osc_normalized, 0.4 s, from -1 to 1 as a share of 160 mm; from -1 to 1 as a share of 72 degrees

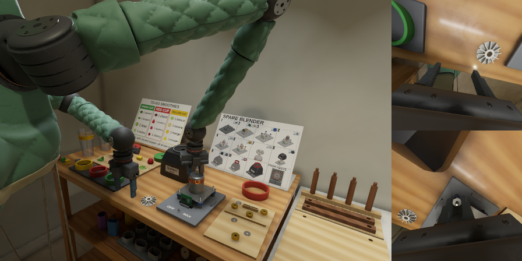R 513 -429 60, 0 0 -100, 48 -88 0, 21. L 356 -204 48, 0 -1 -100, -29 -96 1, 74. Base. Camera -314 -654 524, 93 25 -28, 27 -96 3

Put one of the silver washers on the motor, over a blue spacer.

[0.001, 0.003, -0.008, 0.000, 0.000, 0.000, 0.70, 0.000, 0.000, 0.000, 0.000, 0.000, 0.000, -0.35, 0.000, 0.000, 0.000]
